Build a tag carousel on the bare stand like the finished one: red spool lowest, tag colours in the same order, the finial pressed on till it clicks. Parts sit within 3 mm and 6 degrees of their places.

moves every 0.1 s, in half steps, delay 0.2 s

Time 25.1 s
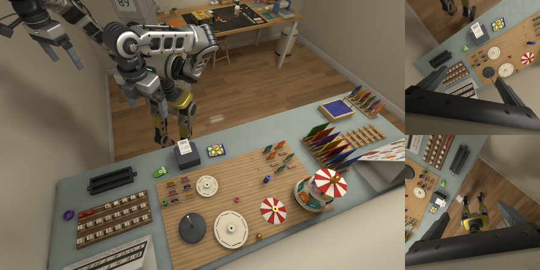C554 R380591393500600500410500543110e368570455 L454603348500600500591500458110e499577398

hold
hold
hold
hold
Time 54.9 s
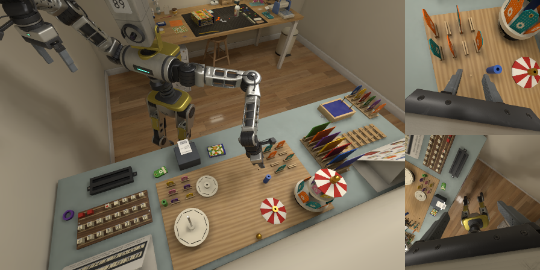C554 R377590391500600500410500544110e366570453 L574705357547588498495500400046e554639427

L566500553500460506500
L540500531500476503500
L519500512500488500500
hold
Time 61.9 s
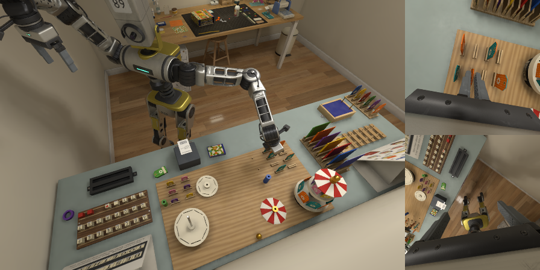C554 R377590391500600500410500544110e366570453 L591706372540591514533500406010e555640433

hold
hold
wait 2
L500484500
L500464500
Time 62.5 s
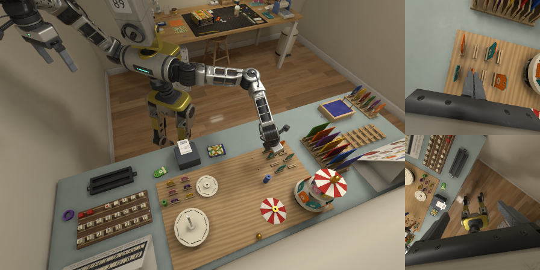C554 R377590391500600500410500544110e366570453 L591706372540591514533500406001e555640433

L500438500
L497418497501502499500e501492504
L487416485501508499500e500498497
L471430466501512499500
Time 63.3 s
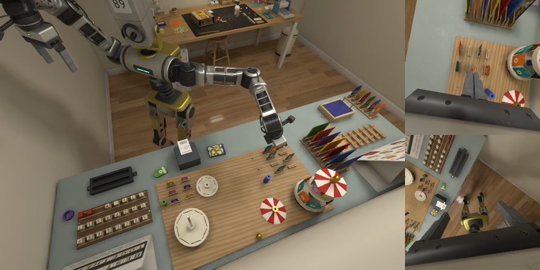C554 R377590391500600500410500544110e366570453 L583684362542590510523500403001e554637426

L419500405500520497500
L419500405500520497500
L418500406500520497500
L418500409500520497500
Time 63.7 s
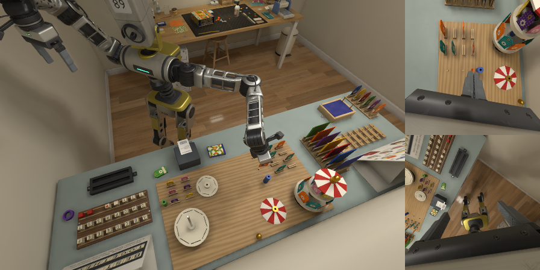C554 R377590391500600500410500544110e366570453 L565684341546589504508500400001e549635408

L411500419499520499500
L401500432499520499500
Re500502500 L393500443500520497500e454494441
L388500449500520497500
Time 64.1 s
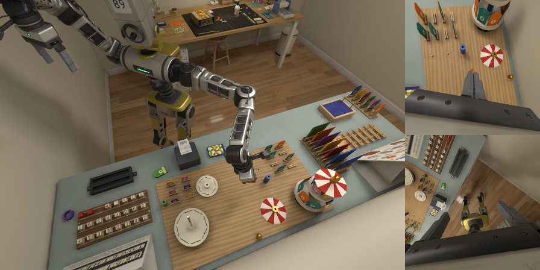C554 R377590391500600500410500544110e366570453 L549684324547588498495500400001e542636395

L385498452499520499500
L386500453499520499500
L386500453499520499500
L388502455500520497500
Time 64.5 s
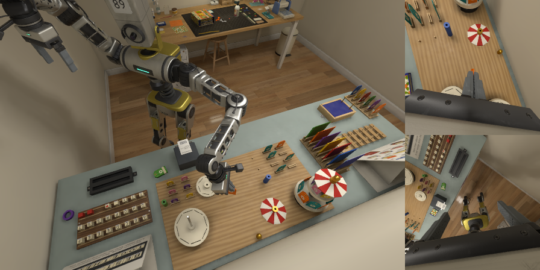C554 R377590391500600500410500544110e366570453 L522683311548587489478500402001e527635379

L395508456500520497500
L405518460499520499500
L436544474497518500500
L469562486499514499500
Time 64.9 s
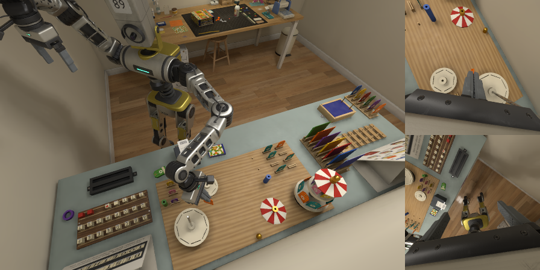C554 R377590391500600500410500544110e366570453 L498685301547586482464501407001e511636369

L491552494499508499500
L499530499
L501512501
hold
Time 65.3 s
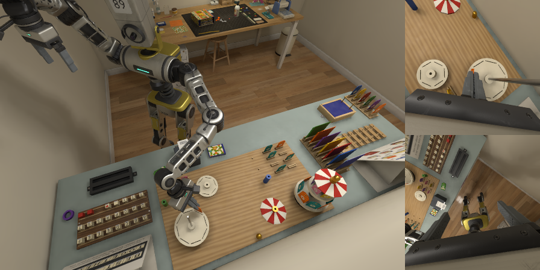C554 R378590391500600500410500544110e366570453 L491695298546586477456500410001e508640368

hold
L503498497500502500500
L504498496
L506504497500502500500
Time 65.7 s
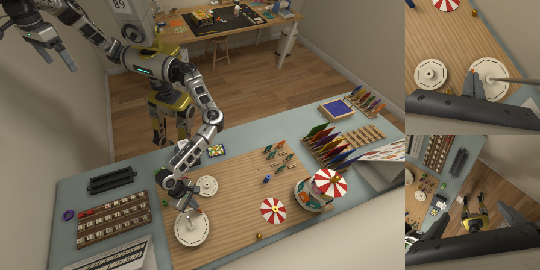C554 R377590391500600500410500544110e366570453 L491696298546586477455500411001e509640368

L501508499
L500508500
L499504499
L499502496
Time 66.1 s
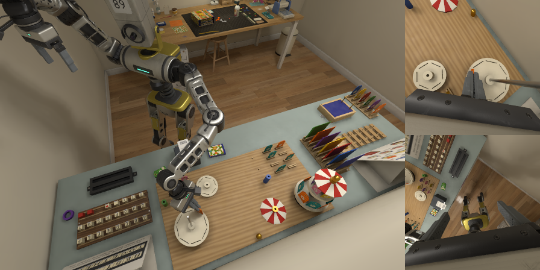C554 R377590391500600500410500544110e366570453 L492697298546586477454500411001e509640369

hold
L499502501500500503500
L496502504501500504500
L501504501506500511500
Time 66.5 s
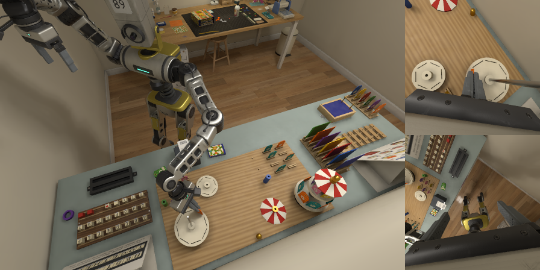C554 R377590391500600500410500544110e366570453 L492697297546586477454500411001e508640368

L507506496509500517500
L507508496506500511500
L501508499
L500504500
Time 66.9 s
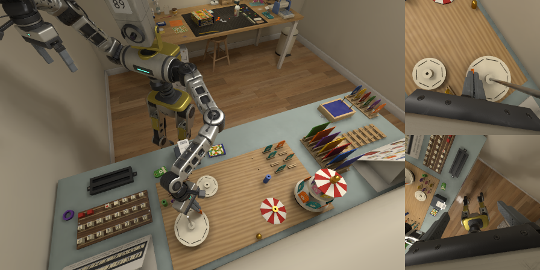C554 R377590391500600500410500544110e366570453 L492698297538590480455500411001e509640369

hold
hold
L501504499
L504508499500502500500
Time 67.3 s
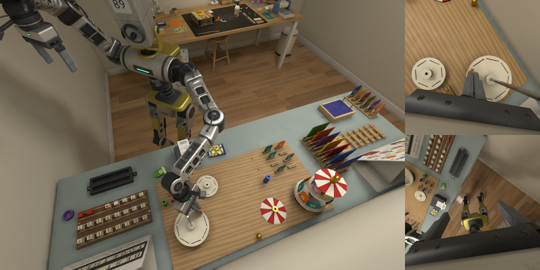C554 R377590391500600500410500544110e366570453 L492699297538590481454500411001e509641369

L508506494500514500500
L514502491500528500500
L520500483500548500500
L524500476500564500500e541490518
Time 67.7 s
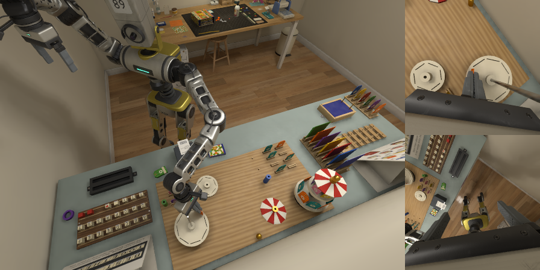C554 R377590391500600500410500544110e366570453 L494700296536590477445500416001e512641370

L522500469500570500500
L518500467500568500500
L512500473500556500500
L507500482500538500500
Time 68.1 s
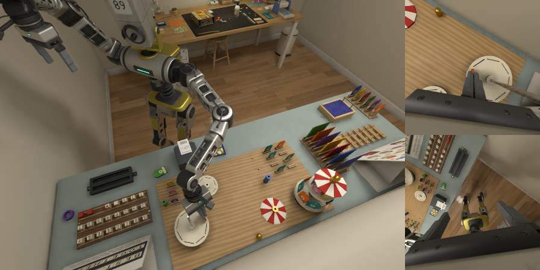C554 R377590391500600500410500544110e366571453 L498700291522591464415500447001e518640373

L504500490500520500500
hold
hold
hold
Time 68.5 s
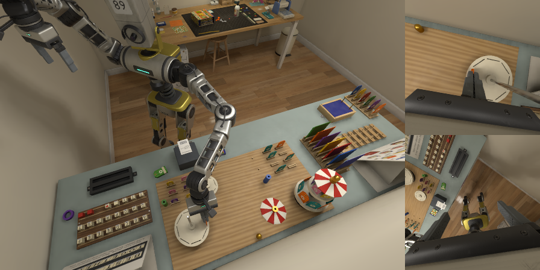C554 R377590391500600500410500544110e366571453 L500700287513591460405500470001e521640375

L500500500500500500519
hold
hold
hold
L500494500
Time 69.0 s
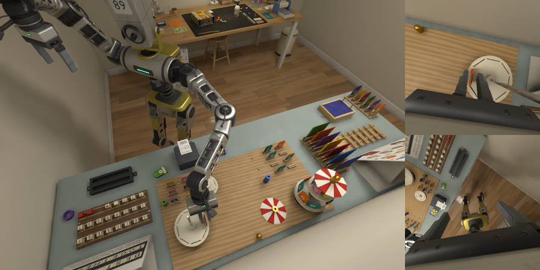C554 R377590391500600500410500544110e366571453 L500701287513591460405500470020e521640375

L500482500
L506466506500494500500
L517454517500486500500
L539458535500476500500
L566476558500466500500
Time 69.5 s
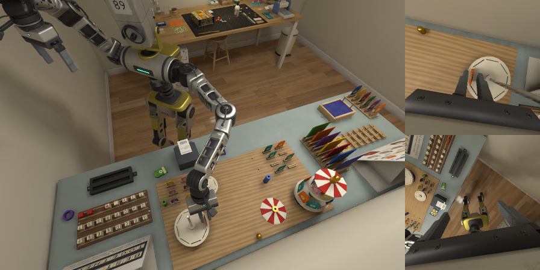C554 R377590391500600500410500544110e366571453 L500697288514591460405500468020e522639375

L584490574500460500500
L590498579500458500500
L592502581501458501500
L590502582503456500500
